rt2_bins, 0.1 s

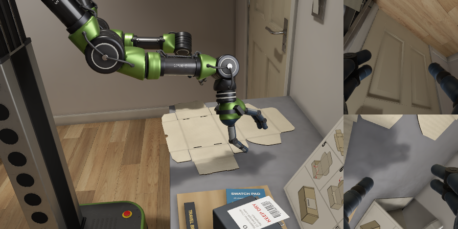R 673 -193 866, 56 -5 -82, 67 60 43, 79, tips 0 -47 146, 12 49 147, -12 49 147. L 539 338 863, 40 26 -88, -56 83 -1, 79, tips 0 48 146, 12 -48 147, -12 -48 147. Base. Camera 454 -1041 1423, -3 88 -47, 100 -2 -9

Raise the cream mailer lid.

0 125 124 127 119 128 140 83 128 129 129 128 126 129 128 126 129 133 117 126 135 125 115 81 128 127 129 128 128 128 128 128 128 128 128 128
